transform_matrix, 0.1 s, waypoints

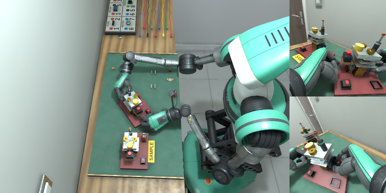R 596 -71 61, -42 62 -66, 82 57 0, 12, tips 15 28 124, 15 66 126, 6 44 74, -10 40 66, -21 39 60. L 521 32 53, 68 -39 -62, -62 -75 -21, 0, tips 21 -44 80, 17 -48 125, 6 -44 74, -10 -40 66, -22 -38 60. Base. Camera 485 662 1157, 2 -57 -82, -100 -3 0
right matrix: -0.377 0.824 -0.422 0.596 0.547 0.566 0.616 -0.071 0.747 0.002 -0.665 0.061; gripper: 0.012; thumb: 0.015 0.028 0.124; index: 0.015 0.066 0.126; middle: 0.006 0.044 0.074; ring: -0.010 0.040 0.066; little: -0.021 0.039 0.060
left matrix: 0.386 -0.623 0.680 0.521 -0.530 -0.753 -0.389 0.032 0.755 -0.210 -0.622 0.053; gripper: 0.000; thumb: 0.021 -0.044 0.080; index: 0.017 -0.048 0.125; middle: 0.006 -0.044 0.074; ring: -0.010 -0.040 0.066; little: -0.022 -0.038 0.060
base: 0.000 0.000 0.000

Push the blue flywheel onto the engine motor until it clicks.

right matrix: -0.377 0.824 -0.422 0.596 0.547 0.566 0.617 -0.071 0.747 0.002 -0.665 0.061; gripper: 0.013; thumb: 0.014 0.028 0.124; index: 0.015 0.066 0.125; middle: 0.006 0.044 0.073; little: -0.021 0.039 0.059
left matrix: 0.385 -0.625 0.679 0.526 -0.531 -0.752 -0.391 0.024 0.755 -0.210 -0.622 0.045; middle: 0.007 -0.043 0.074; little: -0.022 -0.039 0.060
